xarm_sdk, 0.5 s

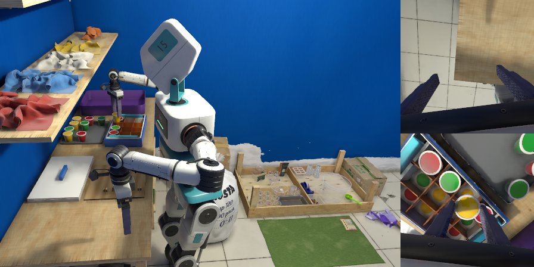R 268 -635 128, 0 0 -100, 34 -94 0, 55. L 380 350 162, 0 0 -100, 0 -100 0, 128. Base. Camera 462 1201 956, -35 -81 -47, -93 37 5
right.set_servo_cartesian([268.4, -634.7, 127.7, -180.0, -0.2, 19.7])
right.set_gripper_position(369)
left.set_servo_cartesian([379.8, 349.6, 161.9, 180.0, -0.1, 0.1])
left.set_gripper_position(850)
base.move(0.0, 0.0, 0.0)

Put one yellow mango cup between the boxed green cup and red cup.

right.set_servo_cartesian([267.8, -634.2, 80.7, -180.0, -0.2, 20.2])
right.set_gripper_position(358)
left.set_servo_cartesian([379.7, 349.6, 161.8, 180.0, 0.0, 0.1])
